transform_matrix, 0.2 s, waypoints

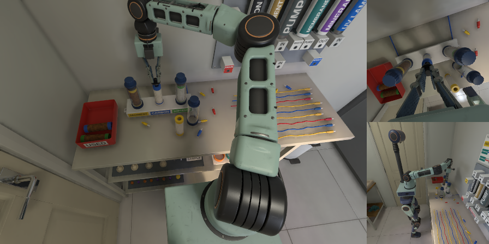R 574 175 223, -2 0 -100, -4 -100 0, 14. Base. Head -8 57. Camera -10 126 743, 54 -7 -84, -13 -99 0
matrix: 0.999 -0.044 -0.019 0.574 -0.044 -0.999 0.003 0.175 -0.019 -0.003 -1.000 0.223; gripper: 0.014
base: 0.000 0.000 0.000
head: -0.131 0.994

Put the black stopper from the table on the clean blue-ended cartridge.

matrix: 1.000 -0.014 -0.005 0.580 -0.013 -1.000 0.003 0.175 -0.005 -0.003 -1.000 0.219; gripper: 0.000
base: -0.001 0.000 0.000
head: -0.128 0.989
